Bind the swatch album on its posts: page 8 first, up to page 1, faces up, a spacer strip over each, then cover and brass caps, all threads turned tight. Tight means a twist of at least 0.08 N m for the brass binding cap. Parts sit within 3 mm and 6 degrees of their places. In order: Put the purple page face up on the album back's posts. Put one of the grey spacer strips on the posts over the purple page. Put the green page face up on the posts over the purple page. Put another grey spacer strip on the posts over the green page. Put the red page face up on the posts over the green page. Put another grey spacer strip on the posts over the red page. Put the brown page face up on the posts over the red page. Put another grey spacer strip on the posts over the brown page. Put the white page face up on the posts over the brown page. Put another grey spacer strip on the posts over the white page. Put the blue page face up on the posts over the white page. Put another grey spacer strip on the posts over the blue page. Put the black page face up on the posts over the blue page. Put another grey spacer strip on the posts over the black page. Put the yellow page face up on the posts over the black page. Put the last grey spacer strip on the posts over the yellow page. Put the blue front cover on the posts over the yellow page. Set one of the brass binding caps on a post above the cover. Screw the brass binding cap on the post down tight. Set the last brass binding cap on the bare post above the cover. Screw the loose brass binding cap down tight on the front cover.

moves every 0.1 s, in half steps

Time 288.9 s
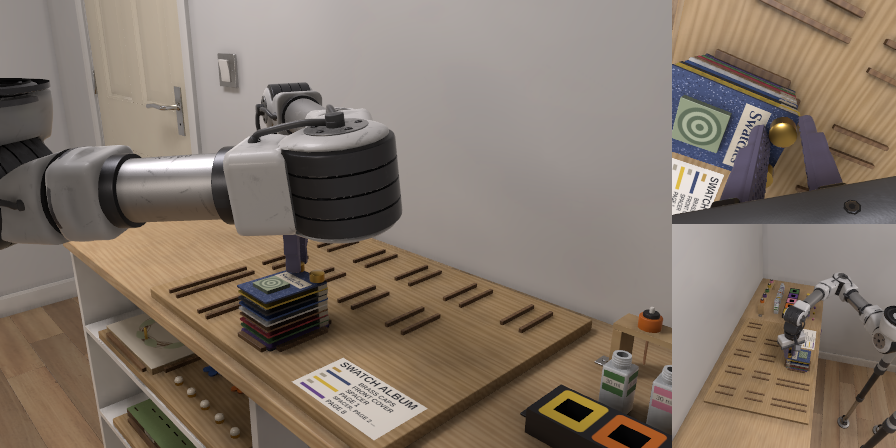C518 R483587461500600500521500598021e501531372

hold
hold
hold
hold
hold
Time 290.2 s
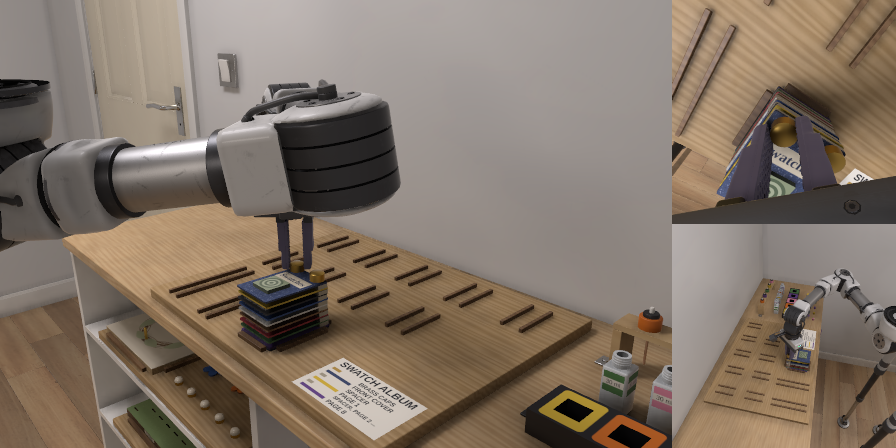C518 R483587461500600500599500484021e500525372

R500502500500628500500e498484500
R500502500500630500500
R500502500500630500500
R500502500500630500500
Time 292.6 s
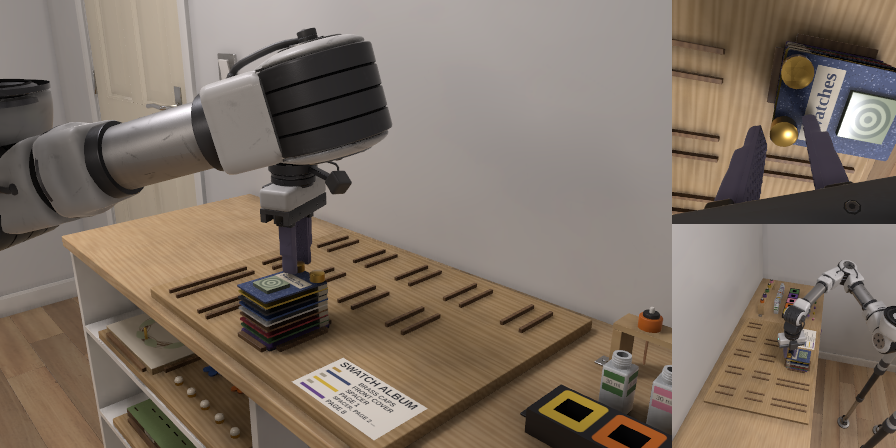C518 R483587461500600500456500410031e498515372

hold
R500494500
R500480500
R500458500
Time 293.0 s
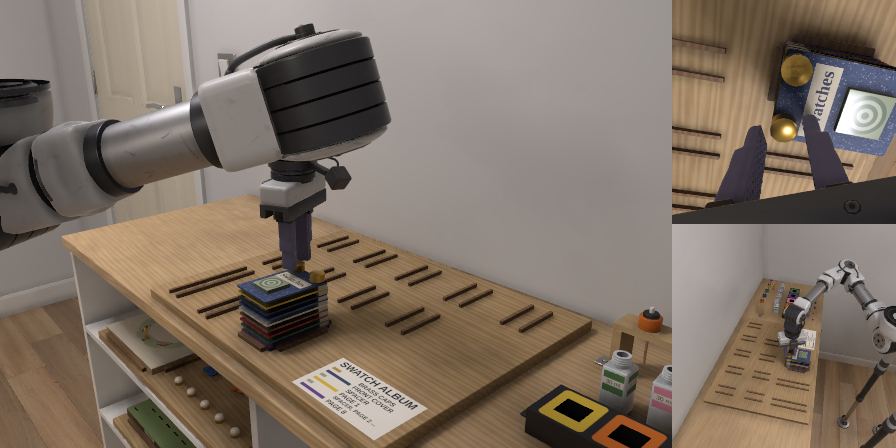C518 R483584461500600500455500410031e498514372

R502432500
R502414500
R500408502e494484498
R500422500e502504502
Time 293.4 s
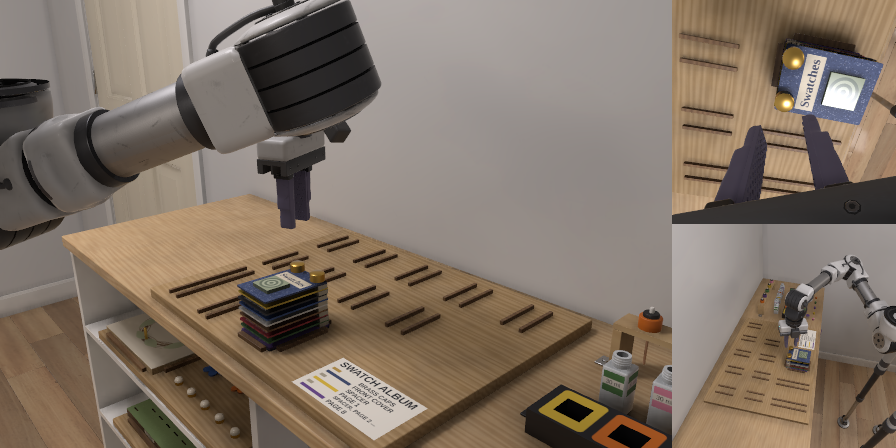C518 R483567461500600501456500410031e495508371

R500448500e504508504
R500472500e500500504
hold
hold
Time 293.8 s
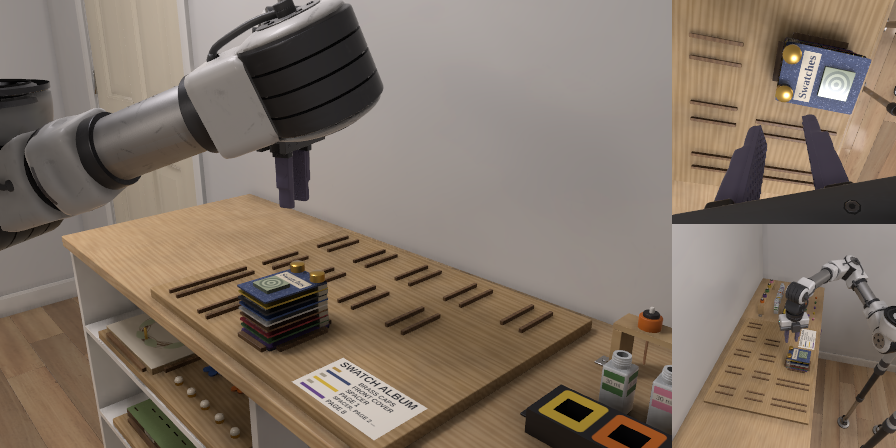C518 R483562461500600500455500410031e496509371

hold
hold
R500500500
hold
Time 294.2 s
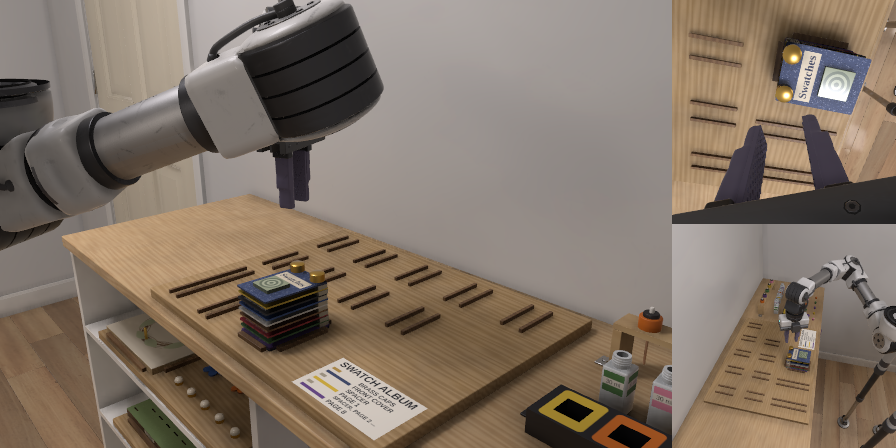C518 R483562461500600500455500410031e496509371

hold
hold
hold
hold
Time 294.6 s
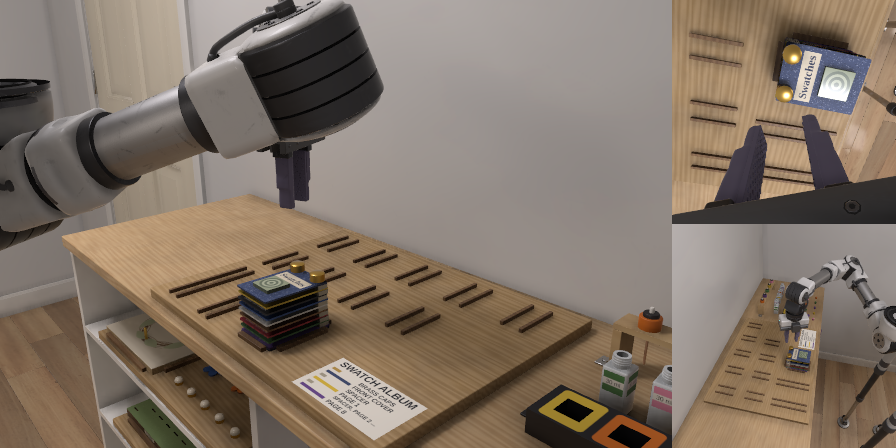C518 R483562461500600500455500410031e496509371

done
